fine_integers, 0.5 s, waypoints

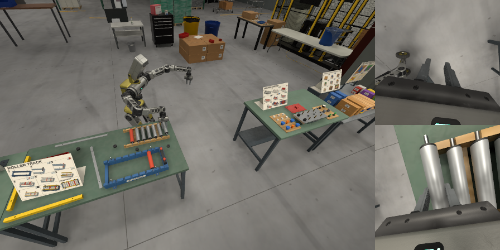R 456 -247 63, 21 -31 -93, -83 -57 0, 37. L 495 571 156, 1 0 -100, 100 -7 1, 34. Base. Camera 988 -1345 1314, -17 68 -71, 96 27 3
45634,-24711,6341,25847,-13620,4967,3689,49528,57144,15645,22989,21342,73,3374,0,0,0

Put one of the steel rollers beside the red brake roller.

46924,-31368,14030,25936,-13510,4974,0,49518,57145,15656,22988,21341,78,3374,2,-1,0
